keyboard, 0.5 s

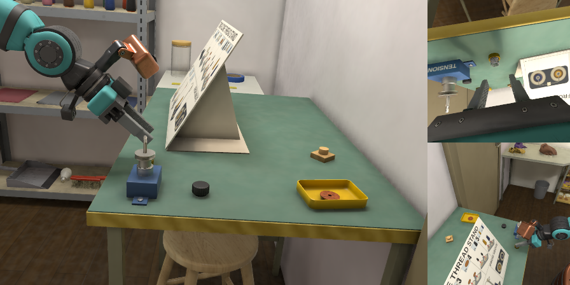R -116 268 718, 73 68 8, -12 0 99, 45. Camera 335, 3 36 93, 100 -7 0

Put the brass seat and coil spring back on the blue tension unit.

> f42 s1
